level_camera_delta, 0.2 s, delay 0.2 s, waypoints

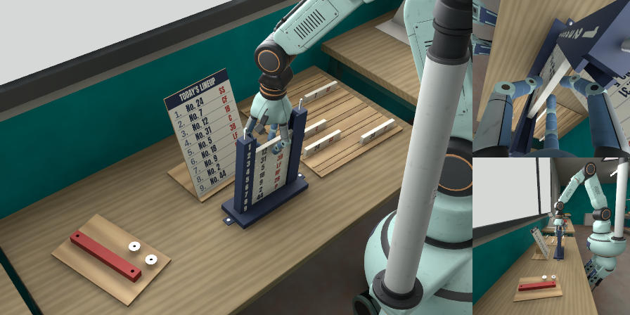R 105 844 939, 1 100 -1, -65 1 76, 32, tips 0 -24 146, 21 12 146, -21 12 147. Base. Camera 1036, 2 69 72, 100 -3 0

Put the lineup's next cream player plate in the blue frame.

R503393510499501501499t500500500i500500500m500500500 B499500500
